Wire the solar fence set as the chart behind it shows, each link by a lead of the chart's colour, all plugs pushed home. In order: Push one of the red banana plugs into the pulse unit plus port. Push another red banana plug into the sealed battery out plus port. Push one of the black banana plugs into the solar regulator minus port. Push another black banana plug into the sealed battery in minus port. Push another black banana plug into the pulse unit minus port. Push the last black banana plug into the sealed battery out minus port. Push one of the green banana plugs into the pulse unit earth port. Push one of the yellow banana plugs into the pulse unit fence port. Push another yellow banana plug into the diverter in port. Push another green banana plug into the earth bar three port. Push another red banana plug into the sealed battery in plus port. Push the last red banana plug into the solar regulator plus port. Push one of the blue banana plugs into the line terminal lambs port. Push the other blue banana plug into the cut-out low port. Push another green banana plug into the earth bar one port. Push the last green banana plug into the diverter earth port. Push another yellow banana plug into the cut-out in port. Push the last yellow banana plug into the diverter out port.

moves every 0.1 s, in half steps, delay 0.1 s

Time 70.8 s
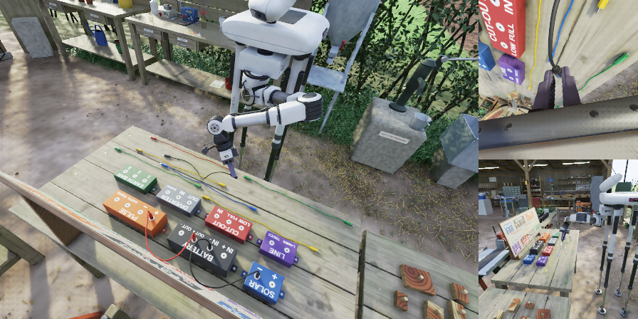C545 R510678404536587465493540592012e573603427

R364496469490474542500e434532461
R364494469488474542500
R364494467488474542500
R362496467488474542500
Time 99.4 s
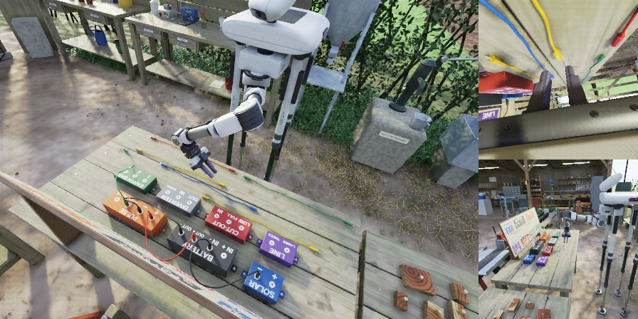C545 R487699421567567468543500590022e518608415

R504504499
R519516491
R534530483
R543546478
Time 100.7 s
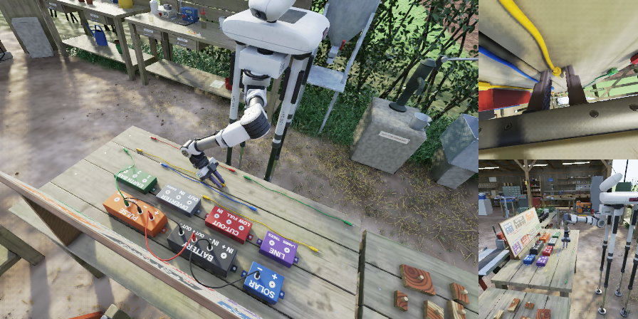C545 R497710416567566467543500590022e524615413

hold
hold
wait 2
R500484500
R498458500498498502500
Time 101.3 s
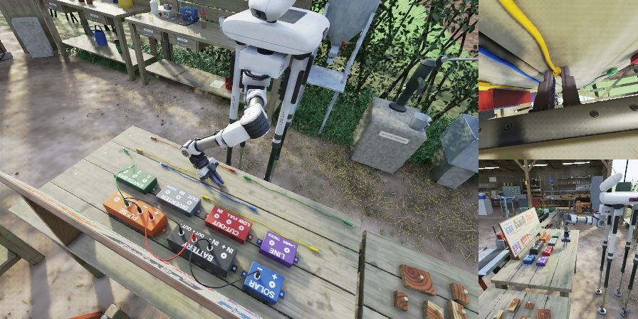C545 R497710416568566467543500590011e524615413

R494426499495492509500
R484412498493486519500e539428517
R461404493488476532500
R436406489486470540500
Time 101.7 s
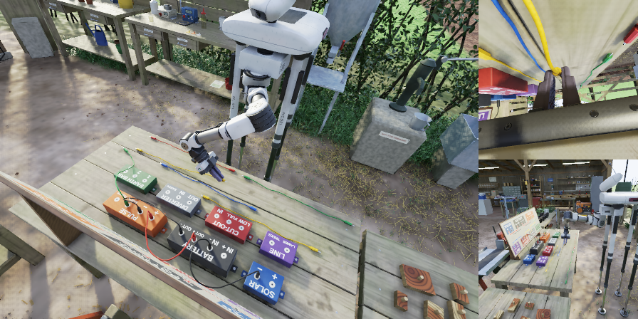C545 R496698415564570469539506592011e530605415

R411420484484466545500
R394442481484466545500e493480507
R382466478484468545500e472498500
R373480476484468545500e468524490
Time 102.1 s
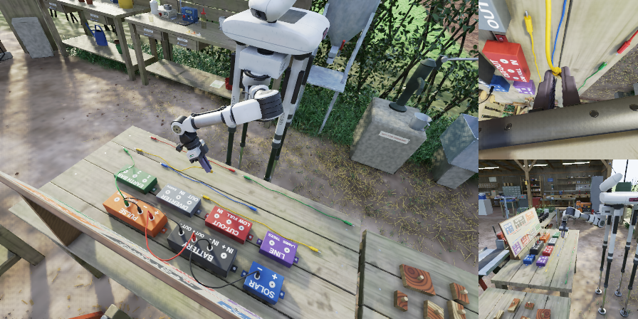C545 R479681413548584473512523596011e533597418

R371490476484468547500e466546485
R371494476484468547500
R371496476482468547500
R369496476482466547500
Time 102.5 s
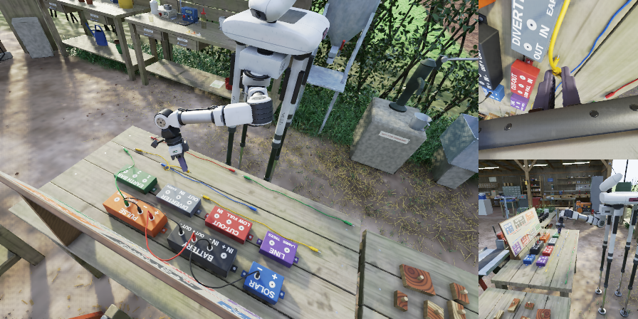C545 R454678408526593473481533593011e526603416

R369496474482466547500e444520502
R371498472482468547500e442518504
R370500468482468547500e440522506
R373504461482468547500e438532507
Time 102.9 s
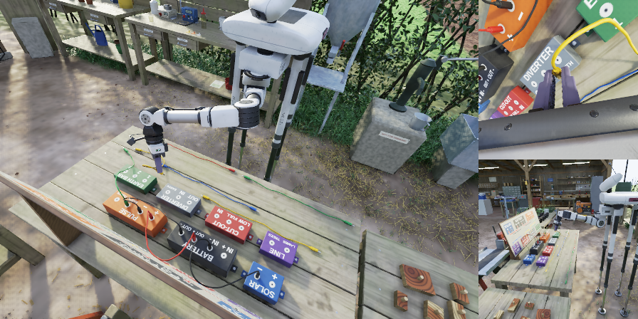C545 R427677402503594465449532580011e514607416

R378508449482468547500e439538509
R384514440482468547500e441542510
R404522433482468547500e453544509
R426526432482468545500e467542507
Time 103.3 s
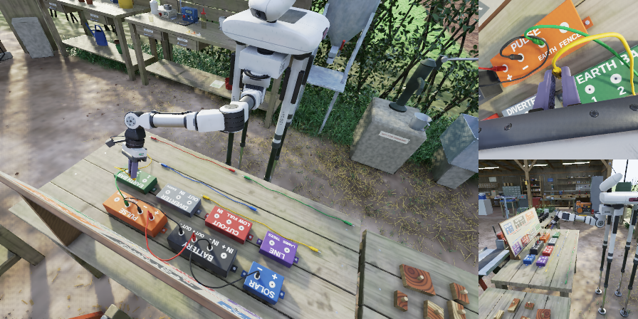C545 R403678392484587453424519562011e501615418

R451524438485474538500e480536503
R467520452488480530500e488530502
R484512472492490517500
R495508491497496507500
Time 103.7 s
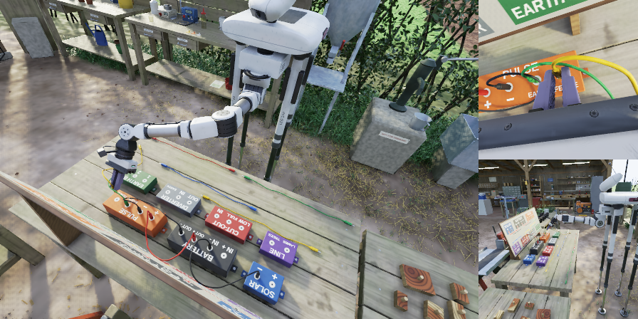C545 R391682380472576441411502545011e496622419

hold
hold
hold
hold
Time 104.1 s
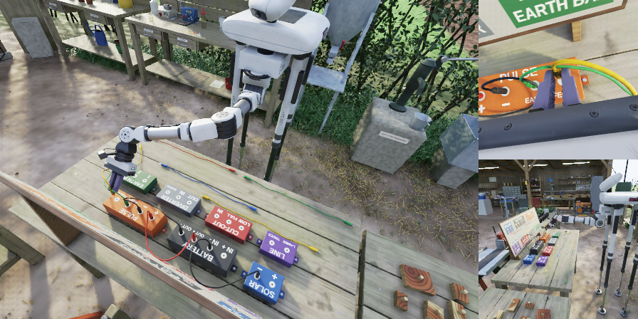C545 R390683379471574440410500543011e496623419

hold
hold
hold
hold
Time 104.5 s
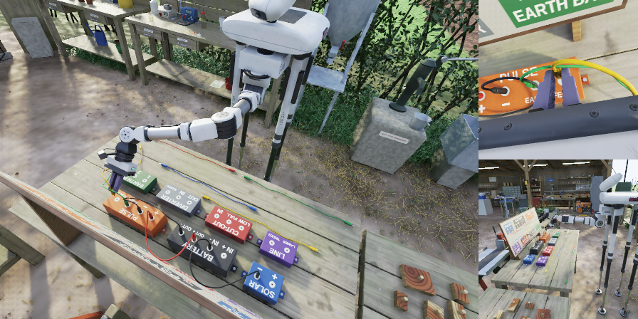C545 R390683379471574440410500543011e496623419

R502522502
R505540505
R502540500
R497524492
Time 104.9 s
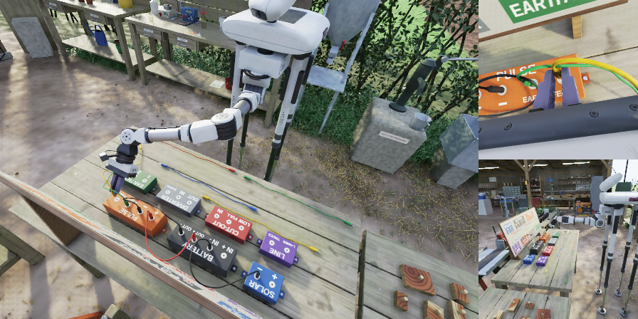C545 R391687379471574440410500543011e496625419

R497514492
R500516498
hold
hold
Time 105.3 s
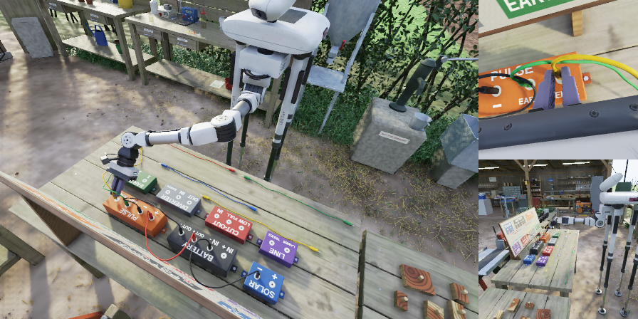C545 R390690379471574439410500543011e495627419

hold
hold
R500514498
R502524498
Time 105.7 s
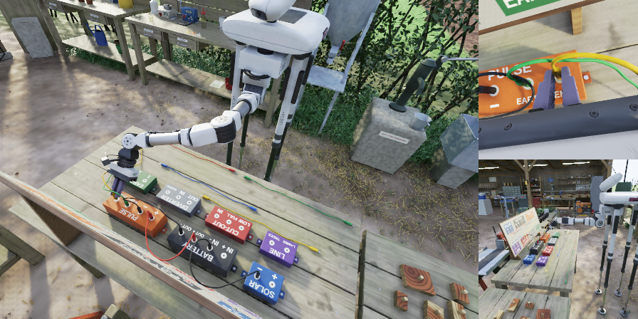C545 R390691379471574440410500543011e495628419

R502530498
R502534498
R502534498
hold
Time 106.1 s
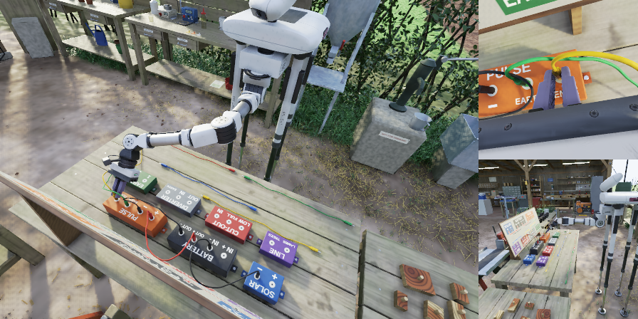C545 R390692379470573438410500543011e495629419

hold
R502512500
R502502500504500497511
R502498500
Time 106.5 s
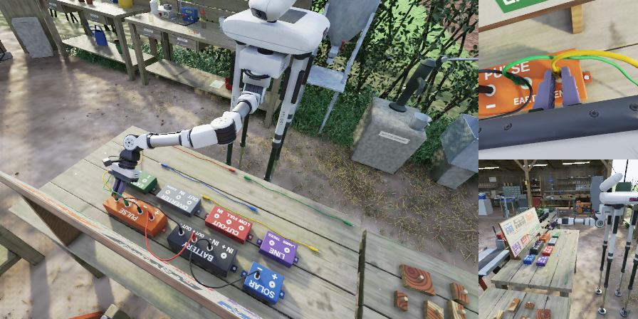C545 R390693379470573438410500543011e495630419

hold
hold
R501498504
R508494515
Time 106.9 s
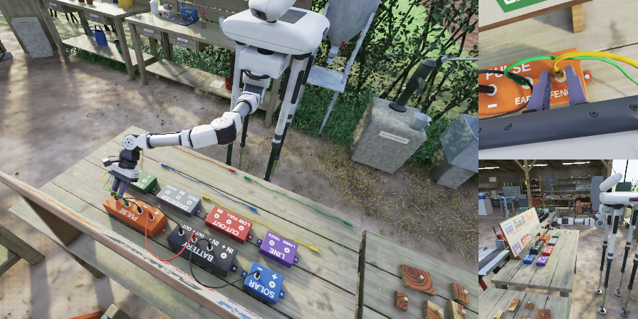C545 R391693379471574439410500543022e496630419

R517486534502498500500
R526478557512494498500e517476494
R531478574526490498500e521476493
R537480594540486496500e521482493
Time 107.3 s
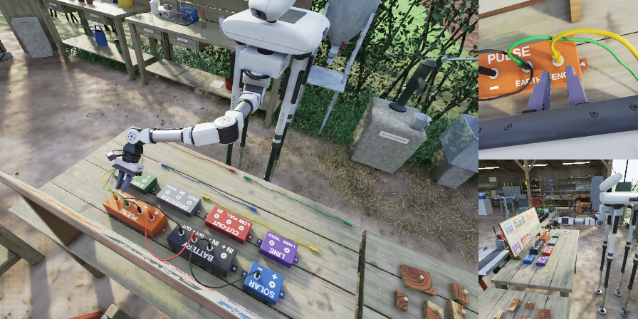C545 R394689387473577443409498541022e498627418

R541484607550482497500e521496493
R543486615556478496500e523508491
R543492619558478496500
R539494620558478496500
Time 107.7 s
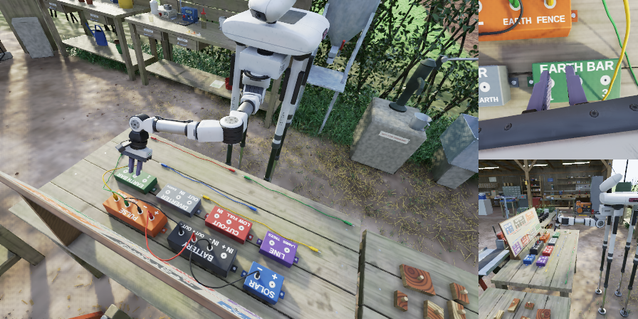C545 R401687406479591465405489529022e503626416

R537502620558478496500e519532493
R527498621558478496500e514530496
R515498623558478496500
R487496619558478496500
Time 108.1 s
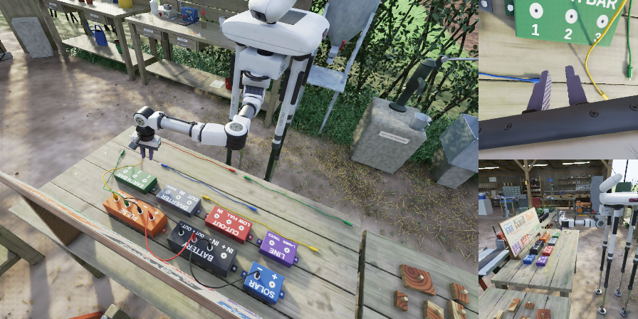C545 R409686433484599505402483506022e507632415

R459498609558478496500
R430512591558478496500e439560529
R415526573558478496500e433564538
R418544552556478498500e445572540
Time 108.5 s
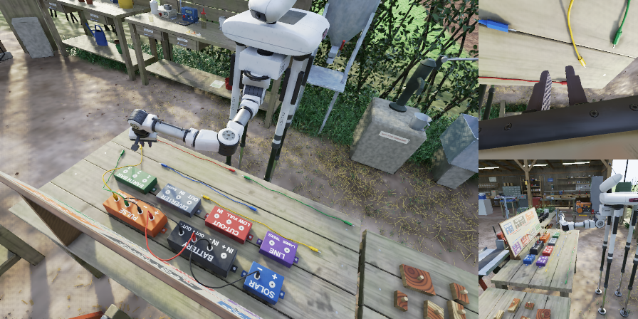C545 R401686452483592536402487487022e500643418

R437558537554480498500
R456556520546482499500
R471546512534486499500
R485524506518492499500
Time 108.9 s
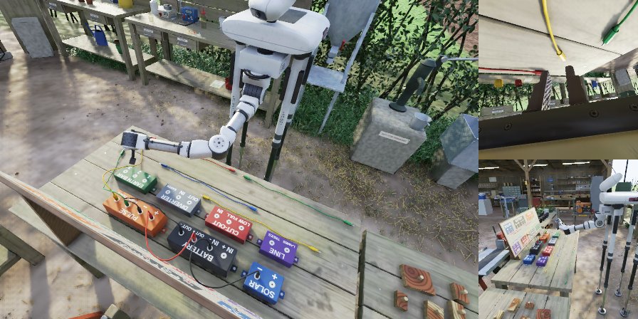C545 R387697460477571567405499469022e491658426

hold
R500500500
hold
R500502502500498500500e504512497
R493514523500496500500e502520502
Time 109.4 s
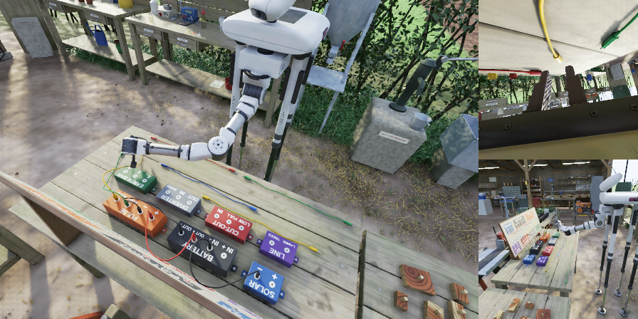C545 R386699461476567570406500467022e490662428

R488526544500492500500e501524506
R482536557500488502500e502526512
R484544555500486502500e506532513
R487542538502486500500e506528511
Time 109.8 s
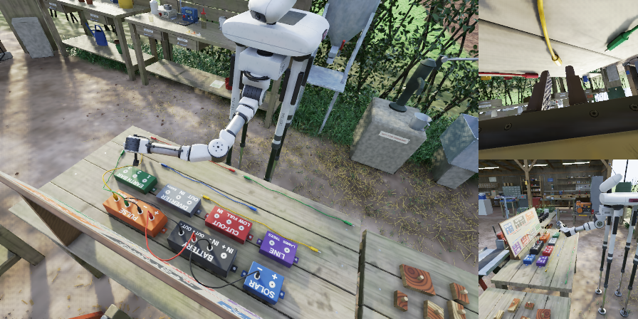C545 R384703468472567569407500462022e490666429

R493534519502490500500e507518505
R497520507e506508501
Re504506501
R500502500
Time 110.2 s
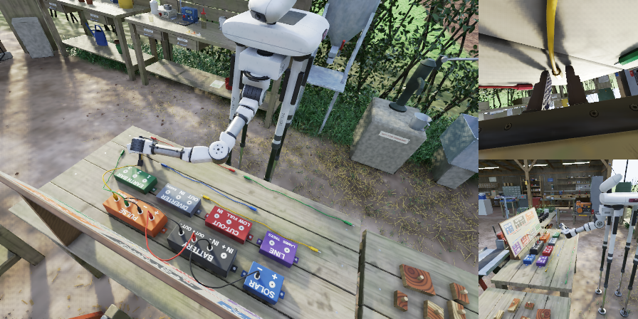C545 R382710473467566567410500456022e492670430

R500502500500500500478
hold
hold
hold
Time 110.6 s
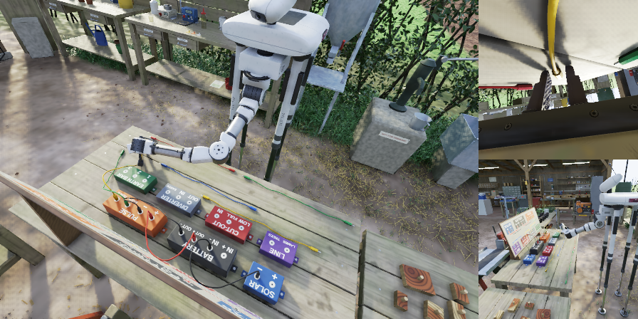C545 R382710473466566567411500455019e492671430

hold
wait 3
R502478500
R502452498
R507422491490504501500
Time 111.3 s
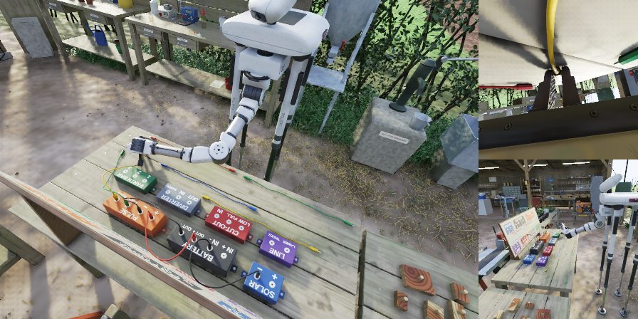C545 R382709473467566567410500455012e492670430

R518408483478510501500e500430470
R542402466464516499500e512406458
R563408447455520498500e528400456
R585430427451522499500e552408454
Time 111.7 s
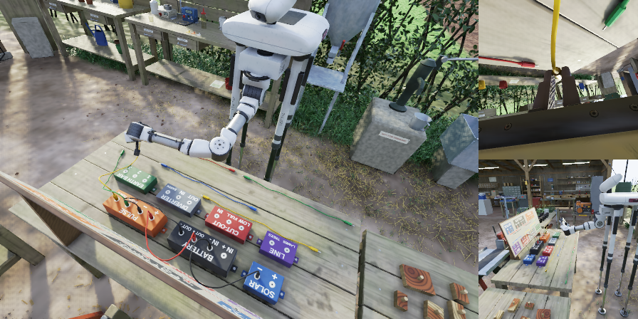C545 R384694471469573561409495460012e492658424

R599454415449522499500
R608480408449522499500
R610492406449522499500e591448469
R610500406449522497500e595446474
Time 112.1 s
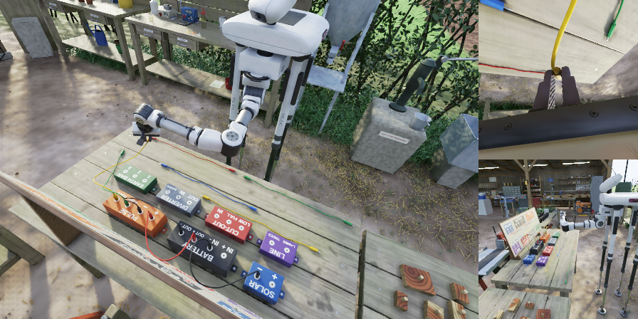C545 R405681454477591533404483479012e505642416

R610500406449522497500
R610502406449522497500
R610502404451522499500e610460494
R605504400451522499500e614460504
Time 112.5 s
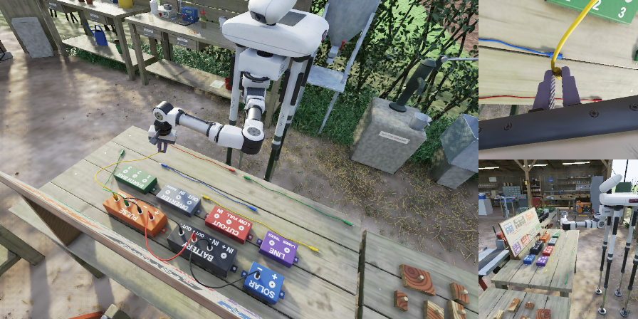C545 R427681435480598502402480501012e526633412

R601504397449522499500e611466511
R587514389449522497500e603480516
R570514381449522499500e592480519
R542526385449522499500e561494516
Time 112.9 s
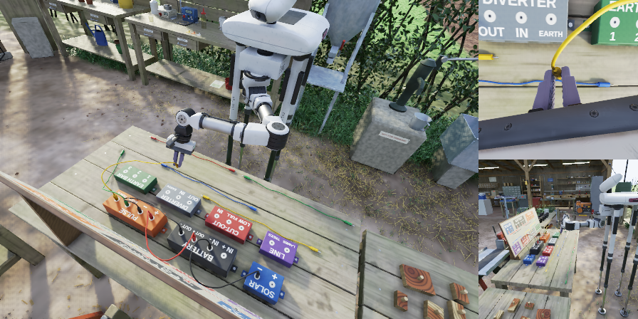C545 R448682414479593471404485523012e548626413

R515524395451520499500e529500508
R492526418458518500500e506508501
R484520442468514501500e496510499
R486512470482508501500e492506497
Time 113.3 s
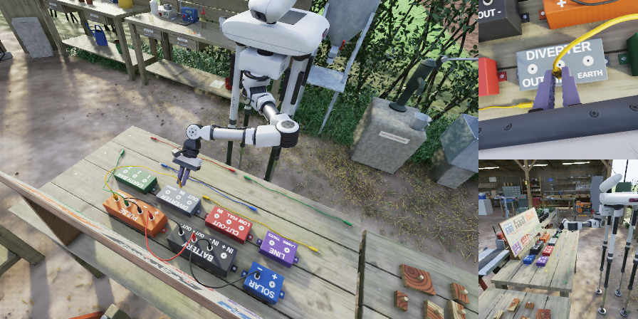C545 R453687393473579445408497540012e557626415

R492504489
hold
hold
hold
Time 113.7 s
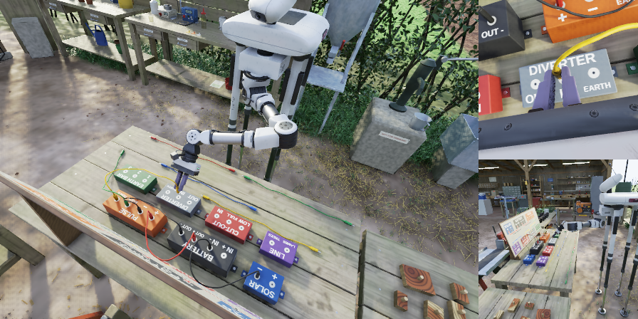C545 R451688389471575440410500543012e556626415

hold
hold
R501518504
R501536506
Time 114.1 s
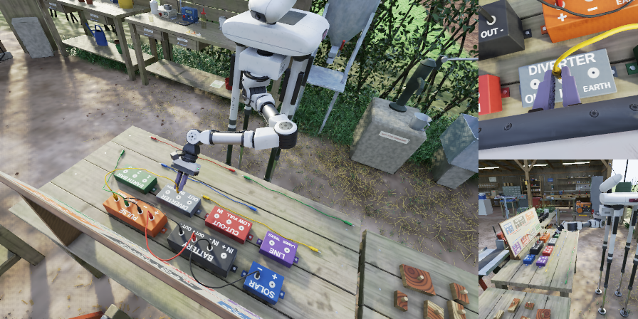C545 R451689389471575440410500543012e556626415

R498536500
R495522493
R495516493
R498514498
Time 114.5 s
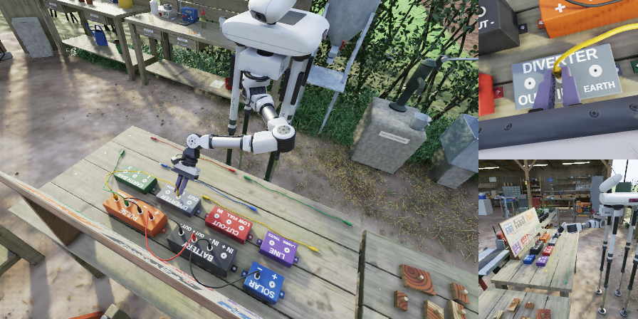C545 R451694389471575440410500543012e555631415

R500514500
hold
hold
hold
R500518500
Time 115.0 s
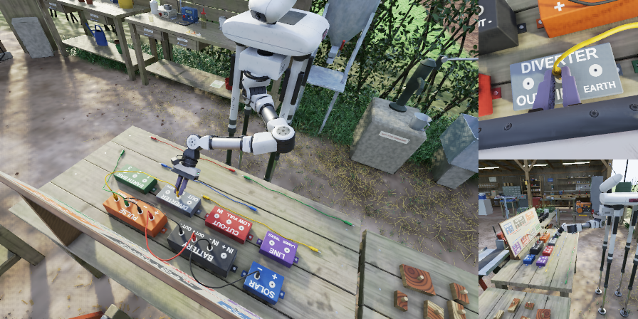C545 R450696389471574439410500543012e555632415

R498528500e496512499
R498532500e496514499
R500534500e494510499
R500534498
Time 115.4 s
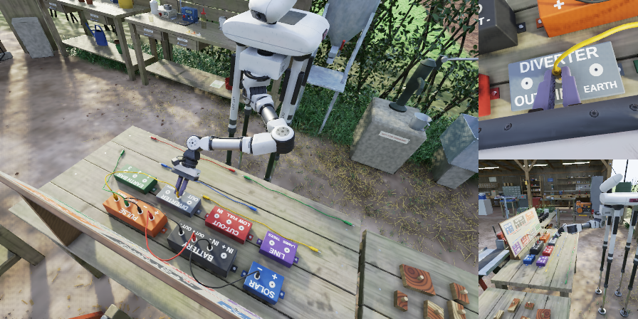C545 R450697389471573438410500543012e554633415

hold
hold
R500512500
R500502500506500497510
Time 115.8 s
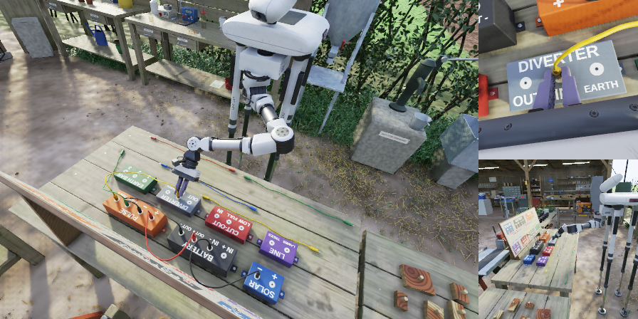C545 R450698389471573438410500543012e554633415

R500500500
hold
hold
hold
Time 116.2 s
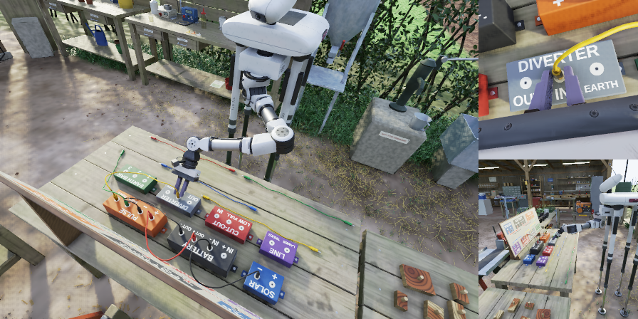C545 R450698389471574440410500543022e554633415

R500498500
R501498504500500500508
R507490519
R509484537502498500500
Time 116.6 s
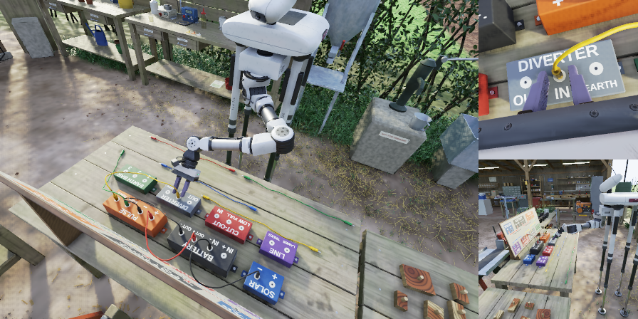C545 R450698389471574440410500543030e554632415

R495474561512494500500e487488496
R472472577524488501500
R437474586538482501500e421502483
R411480587549476501500
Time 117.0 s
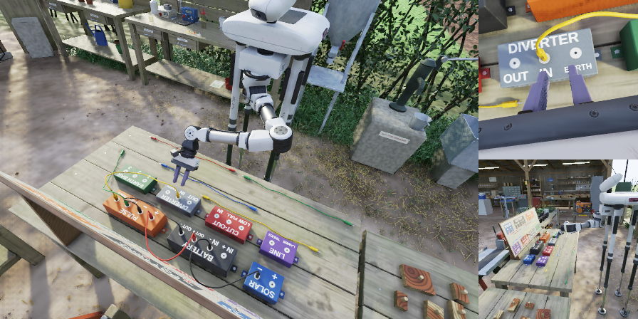C545 R448692402474581447407495537030e552631414

R392482580555474502500e381520489
R387486575555474502500e380522497
R383488569555474502500e378530507
R380490567555474502500e383534515
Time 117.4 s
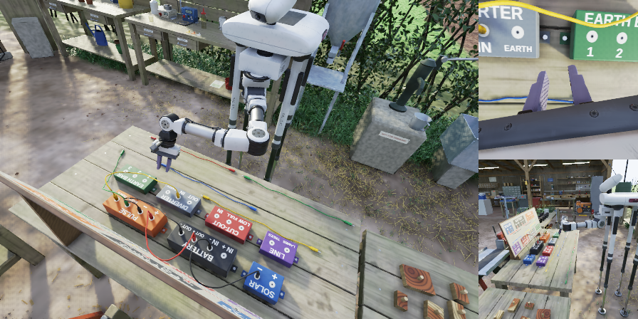C545 R429689416479594472403484519030e529635412

R380490565555474502500e390528522
R382492567555474502500e393534529
R382490565555474502500e396534537
R382496563555474504500e401532542
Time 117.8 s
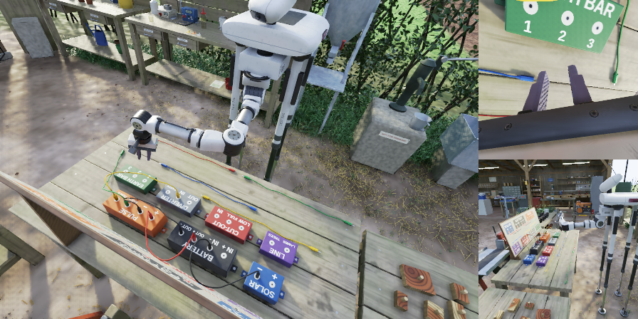C545 R402687432480597512402481490030e505641416

R382508563555474504500
R385518561553474505500
R398534553553474503500
R417544540553474503500
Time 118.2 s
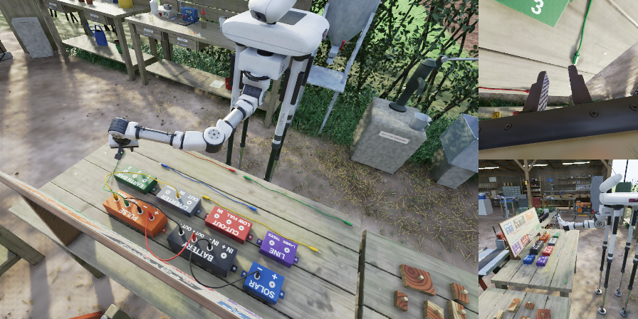C545 R378689445474586544407488466030e485648426

R443550524545478504500
R463546511533482503500
R482528503516490502500
R494510501506496501500
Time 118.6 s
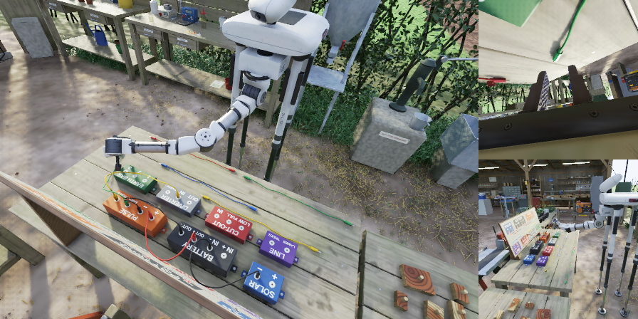C545 R368697449466571562412499453030e475658436

hold
hold
hold
hold
R490516518
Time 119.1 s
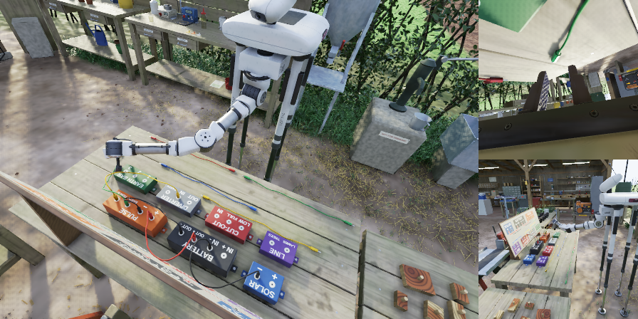C545 R367698449465569563413500451030e475659436

R479532535500504500500
R472548548500506500500e466506533
R476550546498508500500
R484544531498506500500
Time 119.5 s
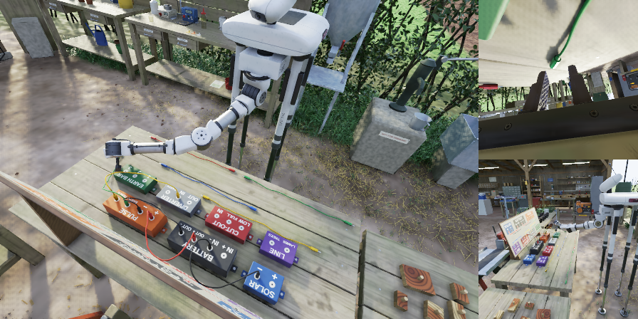C545 R363705456466569564411500454030e471660441

R492534517500506500500
R499518506
R500506502
R500506502500500498471
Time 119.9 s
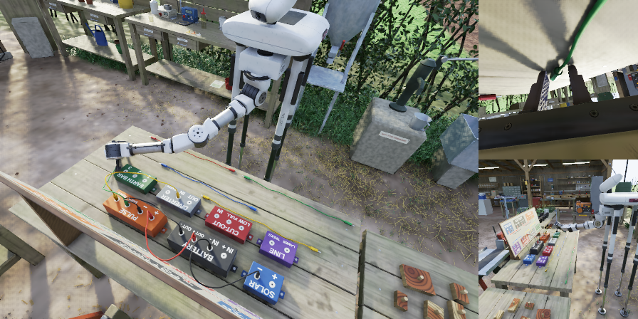C545 R362710460468569565410499457029e467661445

hold
hold
hold
hold
